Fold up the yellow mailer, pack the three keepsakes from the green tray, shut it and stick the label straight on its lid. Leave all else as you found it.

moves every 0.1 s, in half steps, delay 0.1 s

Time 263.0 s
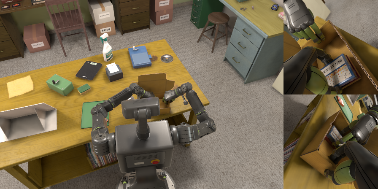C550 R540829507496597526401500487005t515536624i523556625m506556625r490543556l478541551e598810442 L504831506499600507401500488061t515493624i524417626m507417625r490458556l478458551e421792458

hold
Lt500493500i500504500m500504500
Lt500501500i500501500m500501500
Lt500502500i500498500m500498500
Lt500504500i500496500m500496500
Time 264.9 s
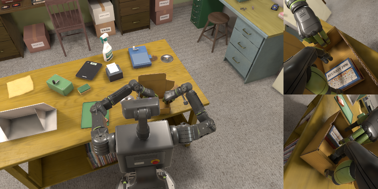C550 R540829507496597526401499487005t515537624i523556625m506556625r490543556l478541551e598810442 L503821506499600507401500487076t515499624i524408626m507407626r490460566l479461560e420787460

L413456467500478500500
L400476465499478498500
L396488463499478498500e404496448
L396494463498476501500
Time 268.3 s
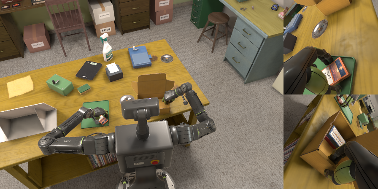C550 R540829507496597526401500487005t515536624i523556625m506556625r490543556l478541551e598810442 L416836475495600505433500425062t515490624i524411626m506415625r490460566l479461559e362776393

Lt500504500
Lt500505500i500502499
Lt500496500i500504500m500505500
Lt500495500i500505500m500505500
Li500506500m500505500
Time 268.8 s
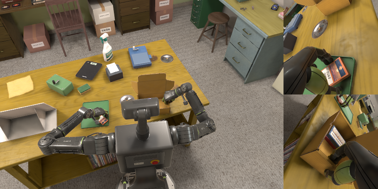C550 R540829507496597526401500487005t515536624i523556625m506556625r490543556l478541551e598810442 L416836475495600505433500425065t515494624i524413625m507414625r490460567l479461560e362776393

Lt500495500m500505500
Li500505500m500505500
Lt500496500i500505500m500505500
L500500500t500496500i500505500m500505500
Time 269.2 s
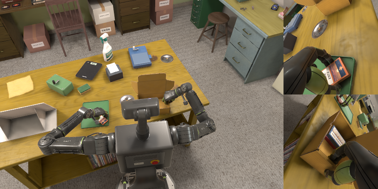C550 R540829507496597526401500487005t515536624i523556625m506556625r490543556l478541551e598810442 L416836475495600505433500425053t515488624i524418625m506422625r490460567l479461560e362776393

Lt500501500i500505500m500501500
Li500505500
Li500505500m500499500
Li500505500
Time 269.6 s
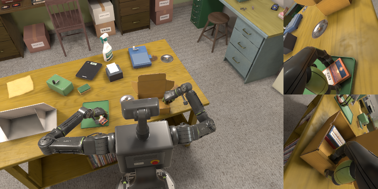C550 R540829507496597526401500487005t515536624i523556625m506556625r490543556l478541551e598810442 L416836475495600505433500425051t515489624i524423625m506423625r490460567l479461560e362776393

Lt500499500i500505500
Lt500497500i500501500m500501500r500500499
Lt501491499i500502499m500504499r500500498l500500498
Lt501485498i499505499m500507498r500500497
Lt501485498i499507499m500507498r500500497l501500497
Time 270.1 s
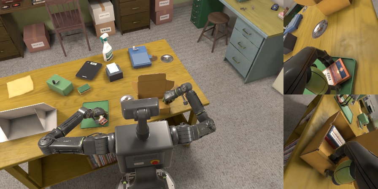C550 R540829507496597526401500487005t515536624i523556625m506556625r490543556l478541551e598810442 L416836475495600505433500425048t515486624i524423625m507424625r490460565l479461559e362776393

Lt501485498i499509499m500508498r500500497
Lr500500497l501499497
Lr500500497
Lr500500497l500500498
Lr500500497l500500498
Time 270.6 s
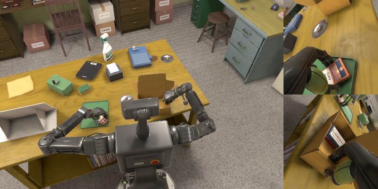C550 R540829507496597526401500487005t515536624i523556625m506556625r490543556l478541551e598810442 L416836475495600505433500425047t515486624i524424625m507424625r490460561l479460555e362776393

hold
Lr500499498l500499498
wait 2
L502474499500502500500r499499498l500499498
L506444500500504500500
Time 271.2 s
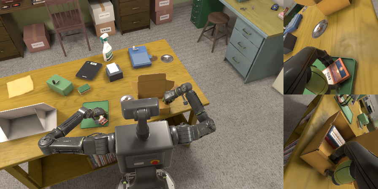C550 R540829507496597526401500487005t515536624i523556625m506556625r490543556l478541551e598810442 L416835475495600504433500425047t515486624i524424625m507424625r490459558l479459552e362776393

L526422509501510502500e501488523
L549416516500518500500r500498499e507500547
L569426522500520500500e515520569
L583444526500520500500e525530587
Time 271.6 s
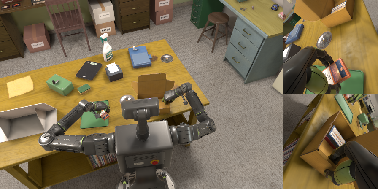C550 R540829507496597526401500487005t515536624i523556625m506556625r490543556l478541551e598810442 L423819478495600505426500432047t515486624i524424625m507424625r490458556l478458551e362775398

L594458529500522500500e536528599
L599464531500522500500
L599472531500520500500
L601478531500520500500
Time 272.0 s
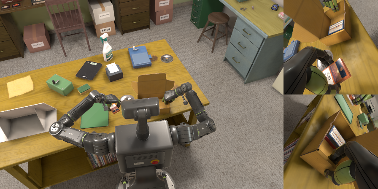C550 R540829507496597526401500487005t515536624i523556625m506556625r490543556l478541551e598810442 L446810486496600506415500447047t515486624i524424625m507424625r490457555l478458551e373781424

L600482530500520500500
L603484530502520499500
L600488530503520500500
L600492530503520500500
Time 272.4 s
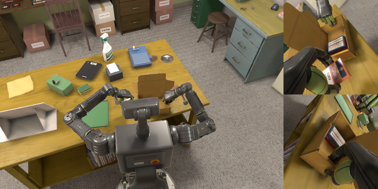C550 R540829507496597526401500487005t515536624i523556625m506556625r490543556l478541551e598810442 L468807493497600506408500460047t515486624i524424625m507424625r490457555l478458551e388783444

L600496530502520499500
L599500531500520500500
L600504532502522499500e590490552
L597514532502522499500
